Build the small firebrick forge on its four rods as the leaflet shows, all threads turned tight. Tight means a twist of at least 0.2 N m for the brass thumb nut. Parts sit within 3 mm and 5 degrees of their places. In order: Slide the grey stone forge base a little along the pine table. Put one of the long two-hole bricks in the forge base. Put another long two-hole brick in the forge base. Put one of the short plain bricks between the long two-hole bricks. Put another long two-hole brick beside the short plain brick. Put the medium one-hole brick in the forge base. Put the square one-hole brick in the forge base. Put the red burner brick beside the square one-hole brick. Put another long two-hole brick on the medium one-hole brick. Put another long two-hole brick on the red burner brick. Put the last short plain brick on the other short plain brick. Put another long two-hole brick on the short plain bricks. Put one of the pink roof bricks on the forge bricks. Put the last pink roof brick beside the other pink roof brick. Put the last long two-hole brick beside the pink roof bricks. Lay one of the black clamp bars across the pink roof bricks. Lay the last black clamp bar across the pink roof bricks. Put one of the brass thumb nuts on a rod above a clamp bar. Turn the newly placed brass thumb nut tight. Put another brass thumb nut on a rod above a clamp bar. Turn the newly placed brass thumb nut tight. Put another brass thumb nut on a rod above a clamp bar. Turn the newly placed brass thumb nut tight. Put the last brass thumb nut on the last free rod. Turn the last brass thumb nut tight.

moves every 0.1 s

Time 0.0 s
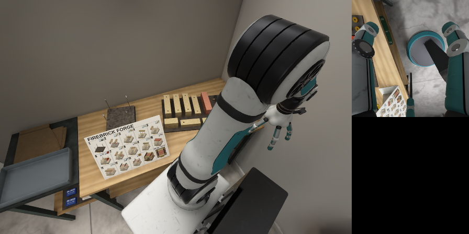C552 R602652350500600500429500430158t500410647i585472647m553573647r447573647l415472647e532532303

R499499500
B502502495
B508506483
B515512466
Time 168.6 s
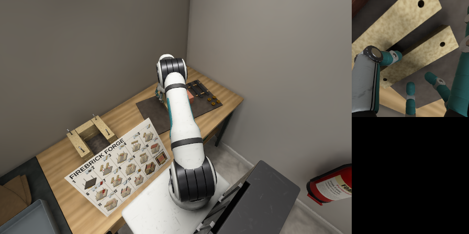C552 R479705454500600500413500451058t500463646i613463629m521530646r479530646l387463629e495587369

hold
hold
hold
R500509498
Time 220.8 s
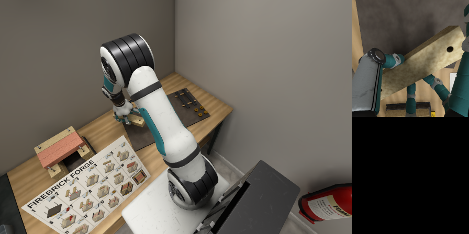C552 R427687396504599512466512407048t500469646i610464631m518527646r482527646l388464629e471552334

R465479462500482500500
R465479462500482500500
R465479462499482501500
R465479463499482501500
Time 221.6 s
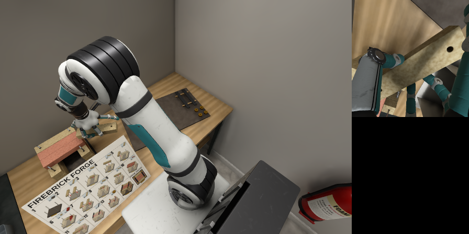C552 R394669361498599512524512404048t500469646i610464631m518527646r482527646l388464629e466544314

R465479463500482501500
R466479462500482500500
R465479462499481500500
R465480463499481501500
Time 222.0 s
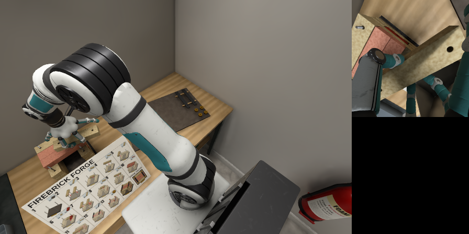C552 R378661345495599511549512414048t500469645i610464631m518527646r482527646l388464629e463544307

R466484464500482501500
R468498465500483500500
R471513468499485500500
R482523480499490501500
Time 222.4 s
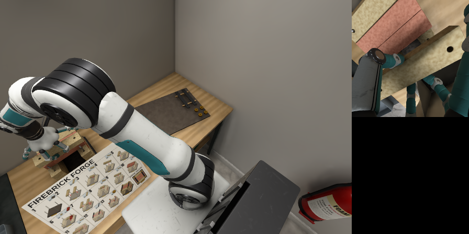C552 R364662331492599509568512428048t500469646i610464631m518527646r482527646l388464629e456548303

R493525492
R501515499500499501500
R502504500
hold
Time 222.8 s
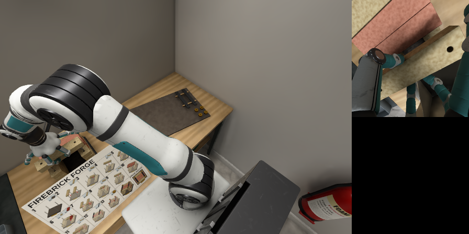C552 R364668330492599509570512429048t500469645i610464631m518527646r482527646l388464629e452551303

hold
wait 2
R503498501
hold
hold
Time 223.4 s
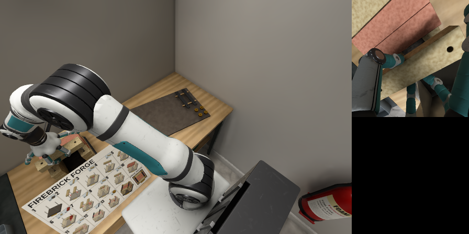C552 R364668331491599509570512429048t500469646i610464631m518527646r482527646l388464629e452551303

hold
R501502501499500498500
R500505501497500497500
R500508501
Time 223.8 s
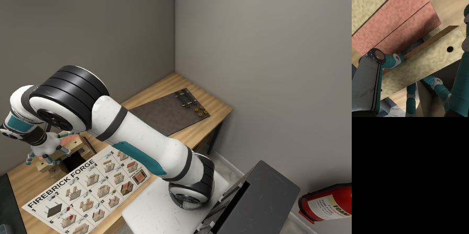C552 R364670331494600507570509429048t500469646i610464631m518527646r482527646l388464629e451552304

R501507500
R502504500
hold
R502498500
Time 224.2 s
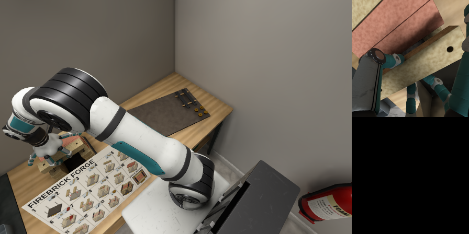C552 R364672331494600506570508429048t500469646i610464631m518527646r482527646l388464629e450554304

hold
R502499500
R502507500
R501515500
R500518502
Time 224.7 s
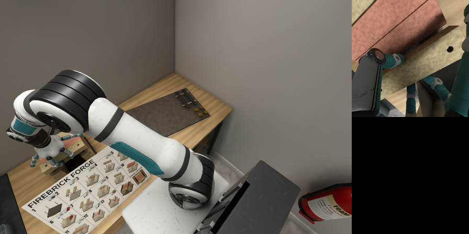C552 R363677331494600506570508429048t500469645i610464631m518527646r482527646l388464629e448555305

R498516503
R499509502
hold
R500498502
hold
R500498502t500524488i502500499m489479490r512480490
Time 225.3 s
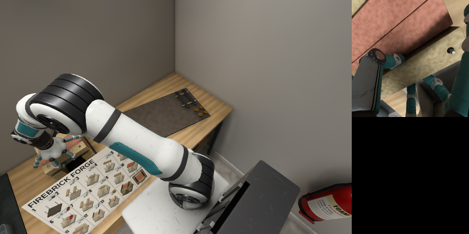C552 R363681331494600506570508429048t500470645i610464630m517528646r482528646l388464629e446558306

Rt500508497i501500500m496493498r504493498
R499498502t500499500i499500500m500499500r500499500
Ri498500501m500500499r500500499
Rt500499500m500499499r500499499
Rt500499500m500498499r500499499
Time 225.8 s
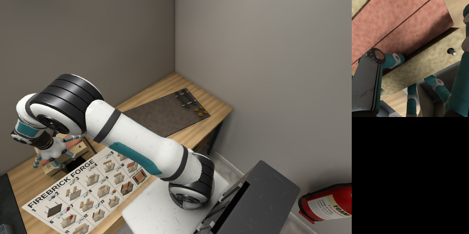C552 R363681332494600506570508429054t500469645i609464631m519532647r481532647l388464629e446558306

Rt500498500m501499499r499499499
R501498501t500498500m501498499r499498499
Rm501497499r499497499
hold
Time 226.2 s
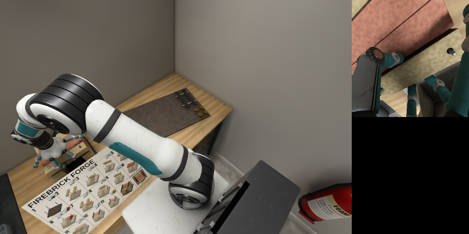C552 R363681332494600506570508429057t500467646i609464631m519533647r480533647l388464629e446558306

Rm501496499r499496499
R501499500503500503500
R502500500506500506500m500495499r500495499
R503501499508500508500
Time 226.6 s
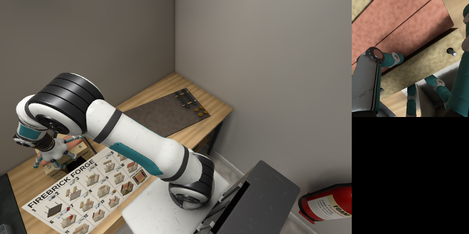C552 R363682332489599511569516430056t500467646i609464631m519532646r480532646l388464629e447557305

R503502499509500509500m500495499
R502502499509500509500
R502502499508500508500r500496499
hold
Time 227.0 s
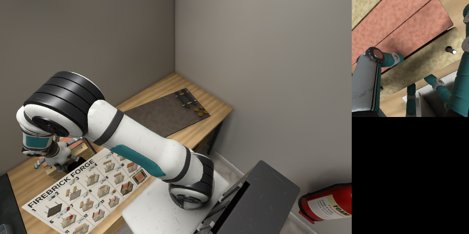C552 R363683331478595522567531432055t500467646i609464631m520531646r480530646l388464629e449553302

Rm500495499r500496499
R500499501501500501500
Rr500496500
hold
